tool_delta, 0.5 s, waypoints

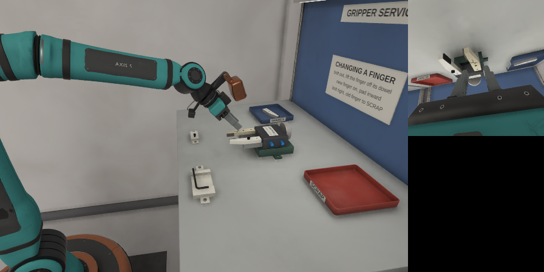R 91 337 707, 66 75 8, -12 0 99, 36. Base. Camera 1291, -3 47 88, 100 6 0

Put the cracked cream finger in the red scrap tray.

R499500535500501500500 B501500500
